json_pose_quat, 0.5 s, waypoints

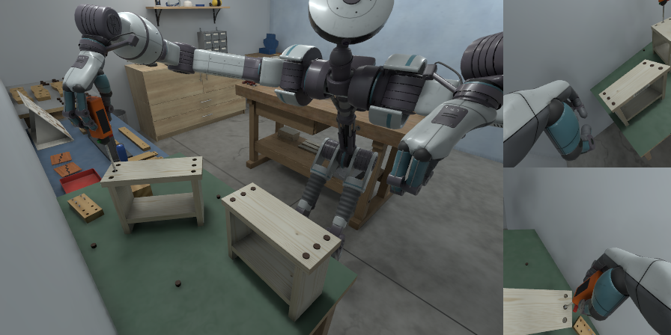R 799 -386 384, -2 -2 -100, 93 36 -2, 36, tips 21 31 153, 30 88 154, 6 88 154. L 564 340 355, 0 0 -100, -97 26 0, 6, tips 24 -39 133, 26 -78 136, 9 -54 93. Base. Camera 1047 360 646, -65 -54 -53, -64 77 0
{"right": {"position": [0.799, -0.386, 0.384], "rotation": [0.003, -0.567, -0.824, 0.013], "gripper": 0.036, "thumb": [0.021, 0.031, 0.153], "index": [0.030, 0.088, 0.154], "middle": [0.006, 0.088, 0.154]}, "left": {"position": [0.564, 0.340, 0.355], "rotation": [0.002, -0.609, 0.794, -0.001], "gripper": 0.006, "thumb": [0.024, -0.039, 0.133], "index": [0.026, -0.078, 0.136], "middle": [0.009, -0.054, 0.093]}, "base": [0.000, 0.000, 0.000]}

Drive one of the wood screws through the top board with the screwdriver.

{"right": {"position": [0.798, -0.385, 0.380], "rotation": [-0.001, -0.567, -0.824, 0.010], "gripper": 0.021, "thumb": [0.022, 0.053, 0.147], "index": [0.030, 0.075, 0.151], "middle": [0.006, 0.079, 0.152]}}
